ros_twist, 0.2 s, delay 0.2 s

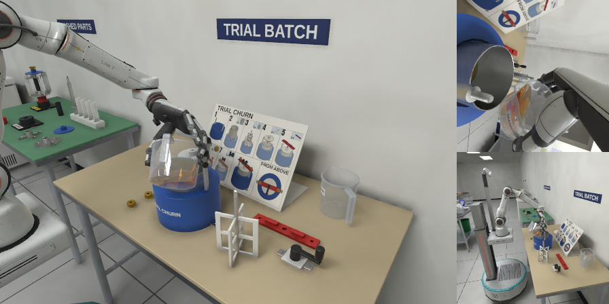R 448 -275 243, -70 -47 -54, 56 -83 0, 134, tips 24 -10 174, 31 150 175, 7 141 179, -18 142 173, -39 140 150. Base. Camera -45 -884 641, 69 58 -44, 63 -78 -3

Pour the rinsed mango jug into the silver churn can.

twist: {linear: {x: 0.004, y: 0.000, z: 0.005}, angular: {x: -0.11, y: 0.20, z: 0.00}}
gripper: {position: 0.119}
thumb: {thumb_x: 0.000, thumb_y: 0.000, thumb_z: 0.000}
index: {index_x: 0.000, index_y: 0.000, index_z: 0.000}
middle: {middle_x: 0.000, middle_y: 0.000, middle_z: 0.000}
ring: {ring_x: 0.000, ring_y: 0.000, ring_z: 0.000}
little: {little_x: 0.000, little_y: 0.000, little_z: 0.000}
cmd_vel: {linear: {x: 0.000, y: 0.000}, angular: {z: 0.00}}
